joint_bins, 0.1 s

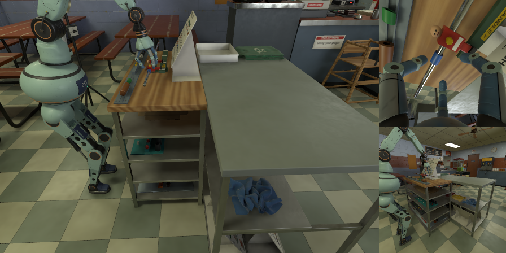R joints 3 22 113 -5 28 4, 477 -34 943, 17 -6 -98, 98 -3 17, 74, tips 0 -43 146, 43 23 146, -37 22 147. Torso joints 286. Base. Camera 645 -1222 1332, 3 83 -56, 100 -4 0

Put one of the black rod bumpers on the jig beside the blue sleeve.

119 128 127 126 133 138 145 128 128 128 128 128 128 128 128 128 128 128 128 128
